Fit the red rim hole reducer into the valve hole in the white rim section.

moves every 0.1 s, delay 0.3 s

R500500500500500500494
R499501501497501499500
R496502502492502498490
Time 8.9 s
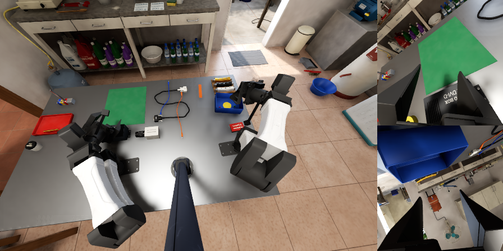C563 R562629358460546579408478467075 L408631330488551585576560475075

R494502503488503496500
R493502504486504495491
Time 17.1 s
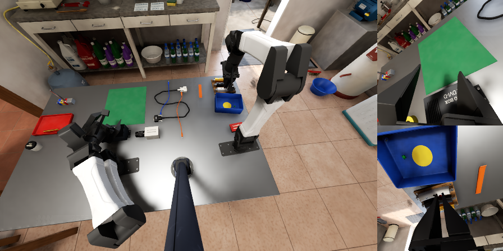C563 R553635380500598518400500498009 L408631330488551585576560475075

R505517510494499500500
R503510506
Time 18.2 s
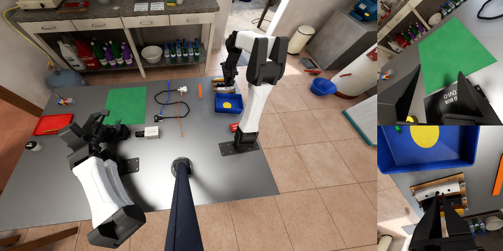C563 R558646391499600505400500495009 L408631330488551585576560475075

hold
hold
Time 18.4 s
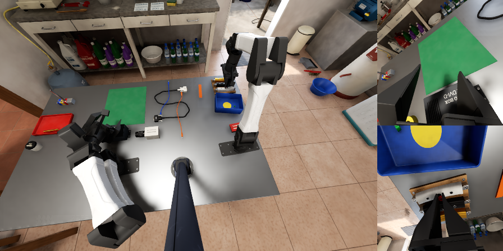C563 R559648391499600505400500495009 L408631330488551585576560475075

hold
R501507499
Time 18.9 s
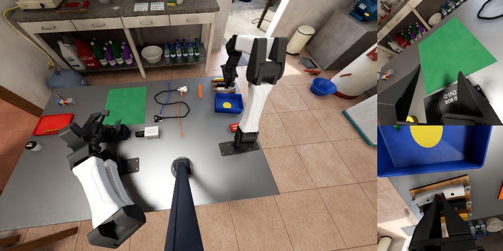C563 R559649391499600505400500494009 L408631330488551585576560475075

R500506503499500500500
R500505506500500500500
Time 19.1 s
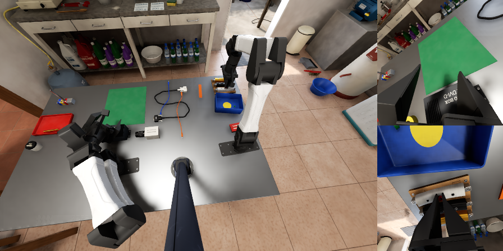C563 R559650391499600504400500494009 L408631330488551585576560475075

R500505507
R500505507
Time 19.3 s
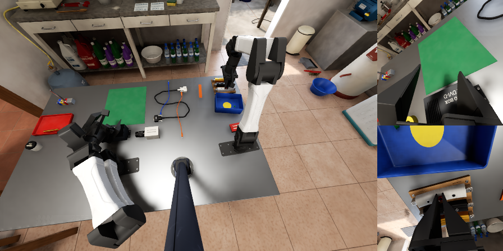C563 R559651391499600504400500494009 L408631330488551585576560475075

R501504507
R499504508500500500500
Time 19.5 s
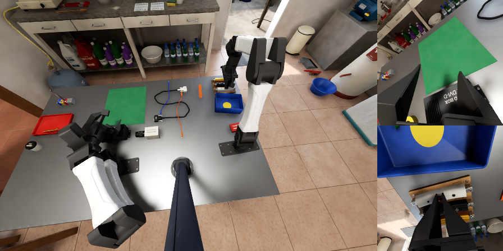C563 R559651391500600504400500494009 L408631330488551585576560475075

R499504506
R501505504
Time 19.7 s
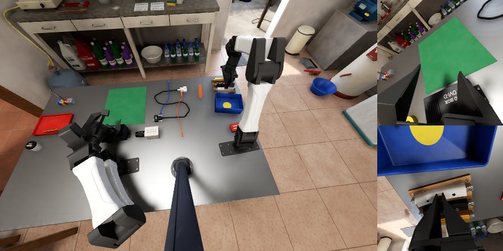C563 R559651392500600504400500494009 L408631330488551585576560475075

hold
hold
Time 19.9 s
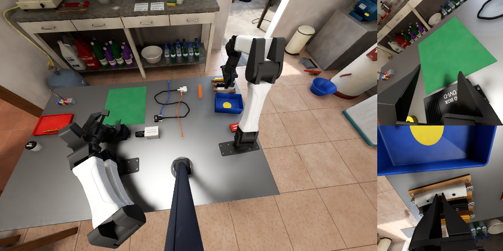C563 R559651392500600502400500494009 L408631330488551585576560475075

R500504503502500501511
R501502502
hold
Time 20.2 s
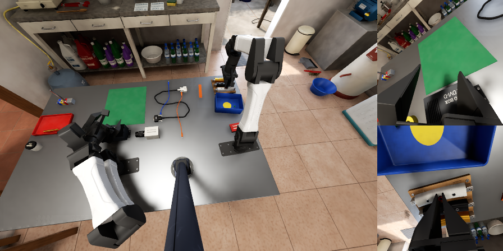C563 R559651392500600502400500494009 L408631330488551585576560475075

R503501502502500499507
R502491502505500499500
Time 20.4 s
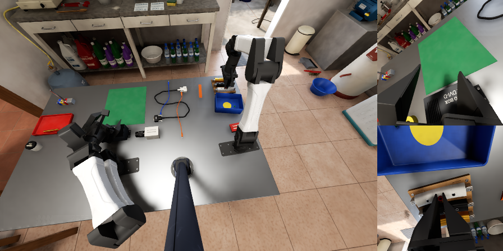C563 R559651392499600503400499494020 L408631330488551585576560475075

R504480500509500498511
R504469495513501499500
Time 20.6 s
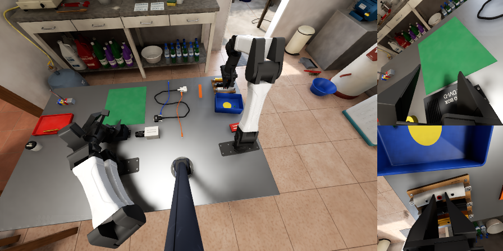C563 R558651392498600503400498494027 L408631330488551585576560475075

R504464490516501499500
R502468488515500500500
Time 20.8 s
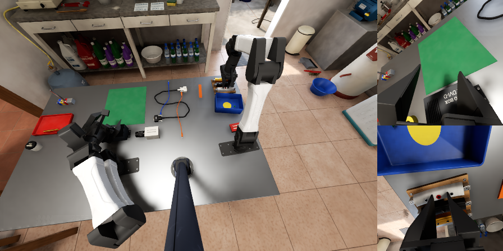C563 R559649392499600506400499494037 L408631330488551585576560475075

R502475487513501500500
R502483488509501500500
